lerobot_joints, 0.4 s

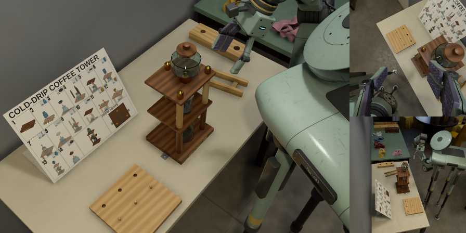R joints 44 119 -19 110 -33 104 24, 361 157 518, 4 43 -90, 100 -10 0, 80. Torso joints 612. Base. Camera -215 581 1156, 56 -27 -78, -43 -91 0
{"j1.pos": 44.2, "j2.pos": 119.3, "j3.pos": -18.8, "j4.pos": 110.4, "j5.pos": -33.1, "j6.pos": 103.7, "j7.pos": 23.7, "grip.pos": 67, "t1.pos": 611.7, "forward.pos": 0.0, "left.pos": 0.0, "turn_left.pos": 0.0}

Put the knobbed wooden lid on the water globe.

{"done": true}
